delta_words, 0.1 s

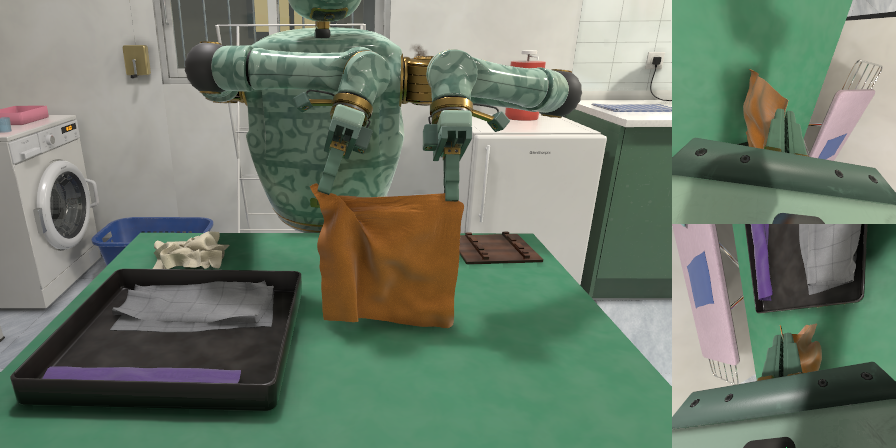R -19 242 806, -31 81 -50, -10 50 86, 2. L 183 251 788, -5 85 -53, -6 -53 -85, 2. Base. Camera 479, 0 36 93, 100 1 0

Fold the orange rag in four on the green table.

R right 4 down 8 away 12 tipright 1 close 2 L right 5 down 9 away 12 tipaway 1 close 2 B500500500
